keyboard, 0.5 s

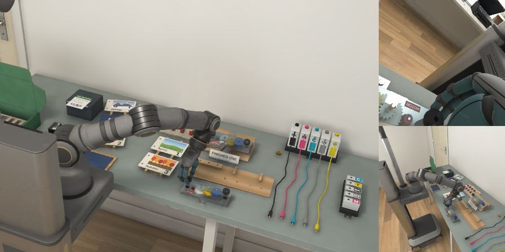R 72 1111 1298, 0 100 0, -66 0 -75, 16, tips 12 24 105, 20 53 105, 5 53 105. Base. Camera 1166, 4 56 83, 100 -7 0

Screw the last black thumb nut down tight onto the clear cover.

> s1 q1 z2 thumb -4 -21 7 index 2 11 3 middle 0 7 2
